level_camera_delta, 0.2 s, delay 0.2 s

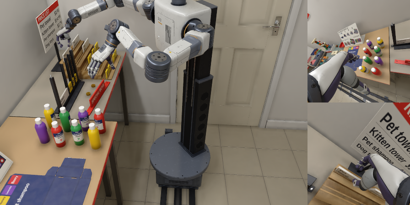R -625 850 1764, 0 100 0, -100 0 10, 36, tips 15 21 124, 24 72 125, 6 72 125, -10 40 66, -22 39 60. L -267 707 1180, 0 100 0, 86 0 52, 96, tips 15 12 123, 21 -106 124, 4 -106 125, -13 -107 122, -28 -104 102. Base. Camera 1855, -1 61 79, 100 2 0

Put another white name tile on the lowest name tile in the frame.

R497517505500500500500t500500500i500500500m500500500r500500500l501500500 L500500500 B500500500
